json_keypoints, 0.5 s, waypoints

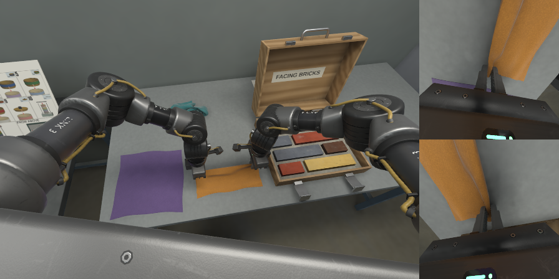R 498 -129 23, 0 0 -100, 96 28 0, 10. L 433 92 23, 0 0 -100, -96 -27 0, 10. Base. Head 7 57. Camera 119 8 778, 54 7 -84, 12 -99 0
{"right": {"points": [498.1, -129.2, 142.8, 483.8, -133.3, 22.8, 513.0, -124.8, 22.8]}, "left": {"points": [433.1, 91.4, 143.2, 418.3, 87.7, 23.3, 447.0, 95.8, 23.2]}, "base": [0.0, 0.0, 0.000], "head": [0.121, 0.999]}

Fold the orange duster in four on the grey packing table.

{"right": {"points": [523.0, -121.5, 155.8, 510.4, -125.1, 35.7, 536.0, -117.6, 35.8]}, "left": {"points": [456.5, 97.7, 156.2, 443.2, 94.4, 36.3, 469.0, 101.8, 36.2]}, "head": [0.123, 0.998]}
